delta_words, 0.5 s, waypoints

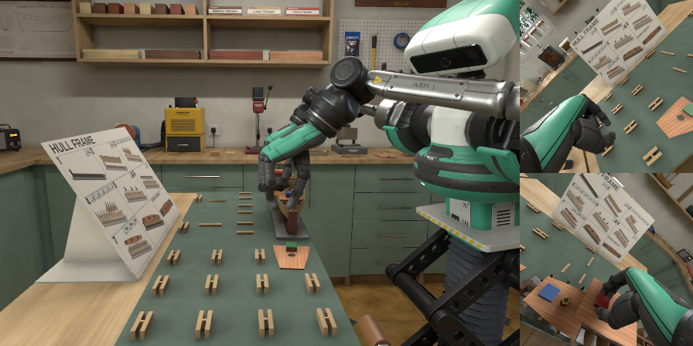R 52 186 974, 0 100 -2, -100 -1 -3, 19, tips 15 29 124, 24 63 126, 6 64 125, -10 42 56, -22 42 51. L 39 162 575, 0 100 0, 99 0 -13, 4, tips 16 -33 124, 16 -60 125, 7 -44 74, -10 -40 66, -21 -39 59. Base. Camera 335, 0 19 98, 100 -1 0

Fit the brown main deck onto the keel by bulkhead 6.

R right 24 down 8 away 32 tipaway 0 close 15t502518495i498489497m499493497r500500500l501499500 L right 0 tipaway 0t500500500i500500500m500500500r500500500l500500500 B500500500
